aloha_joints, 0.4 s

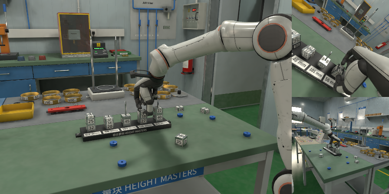R joints -16 12 97 -26 42 14, 687 165 842, 0 1 -100, 100 1 0, 26, tips 23 33 155, 23 101 156, 9 61 98, -14 60 85, -31 56 78. Torso joints 267. Base. Camera -243 532 1219, 89 -36 -29, -38 -93 1
[-0.276, 0.204, 1.687, -0.449, 0.737, 0.238, 0.19, 0.023, 0.033, 0.155, 0.023, 0.101, 0.156, 0.009, 0.061, 0.098, -0.014, 0.060, 0.085, -0.031, 0.056, 0.078, 0.267, 0.000, 0.000, 0.000]

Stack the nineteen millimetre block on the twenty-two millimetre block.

[-0.278, 0.194, 1.658, -0.451, 0.782, 0.212, 0.19, 0.023, 0.033, 0.155, 0.023, 0.100, 0.156, 0.009, 0.062, 0.105, -0.014, 0.057, 0.092, -0.031, 0.057, 0.082, 0.267, 0.000, 0.000, 0.000]
